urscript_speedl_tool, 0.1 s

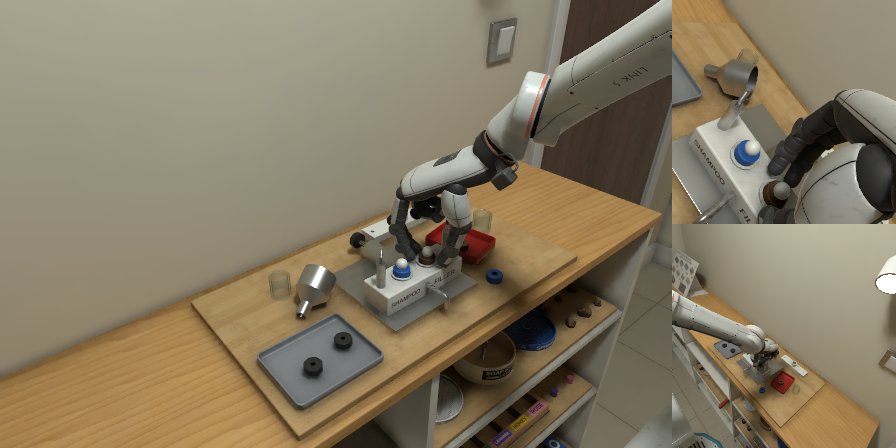R 133 491 710, -1 100 1, -88 -1 48, 32, tips 22 40 177, 34 94 178, 9 92 178, -14 57 94, -30 55 85. Base. Camera 577, -2 52 85, 100 4 0

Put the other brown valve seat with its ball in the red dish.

speedl(in_tool([0.000, 0.000, 0.000, 0.00, 0.00, 0.00]), a=5)
rq_move(211)
set_thumb([0.000, 0.014, 0.000])
set_index([0.000, -0.018, 0.000])
set_middle([0.000, -0.016, 0.000])
set_ring([0.000, 0.000, 0.000])
set_little([0.000, 0.000, 0.000])
set_base([0.000, 0.000, 0.00])
